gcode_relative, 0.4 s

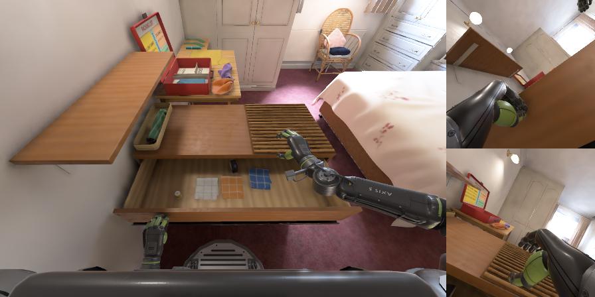R 499 -233 844, 64 27 -72, 75 0 67, 60, tips 15 9 125, 21 84 126, 4 85 126, -13 85 121, -28 87 109. L 274 238 635, 87 0 -49, -49 0 -87, 0, tips 13 -40 124, 21 -47 124, 4 -49 124, -13 -51 122, -27 -53 109. Base. Head 0 50. Camera 93 -1 1307, 65 0 -76, 0 -100 0

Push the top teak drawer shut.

T2 G91 G1 X16.7 Y0.4 Z0.2
T2 M100 (thumb) -0.1 1.1 -0.1
T2 M100 (index) 1.0 -1.0 -0.6
